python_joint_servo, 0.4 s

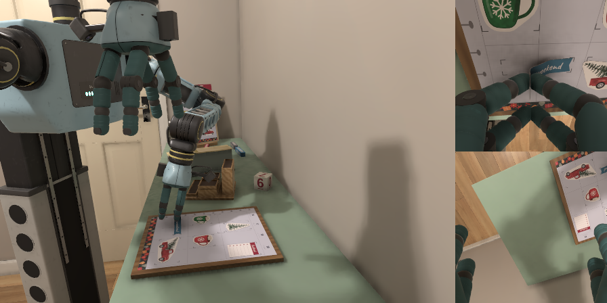R joints -19 125 30 116 123 -83 -51, 400 -283 322, 0 0 -100, 0 100 0, 112, tips 19 -66 131, 19 66 131, -19 66 131, -19 -66 131. L joints 58 19 -89 106 -108 80 16, 296 -43 45, -21 -17 -96, 36 -93 8, 0, tips 19 5 130, 19 -7 130, -19 -5 132, -19 5 132. Torso joints 728. Base. Camera 597 -616 367, -24 94 -26, 97 24 -3
right.servo_j([-0.324, 2.175, 0.532, 2.028, 2.143, -1.441, -0.892])
right.gripper.move(0.112)
right.move_thumb(0.019, -0.066, 0.131)
right.move_index(0.019, 0.066, 0.131)
right.move_middle(-0.019, 0.066, 0.131)
right.move_ring(-0.019, -0.066, 0.131)
left.servo_j([1.014, 0.328, -1.546, 1.843, -1.893, 1.402, 0.279])
left.gripper.move(0.000)
left.move_thumb(0.019, 0.005, 0.130)
left.move_index(0.019, -0.007, 0.130)
left.move_middle(-0.019, -0.005, 0.132)
left.move_ring(-0.019, 0.005, 0.132)
torso.move(0.728)
base.move(0.000, 0.000, 0.000)

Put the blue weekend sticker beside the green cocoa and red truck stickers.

right.servo_j([-0.324, 2.175, 0.532, 2.028, 2.143, -1.441, -0.893])
left.servo_j([1.040, 0.185, -1.576, 1.663, -1.819, 1.534, 0.286])
left.move_thumb(0.019, -0.005, 0.126)
left.move_index(0.019, 0.008, 0.123)
left.move_middle(-0.019, 0.013, 0.122)
left.move_ring(-0.019, -0.012, 0.122)
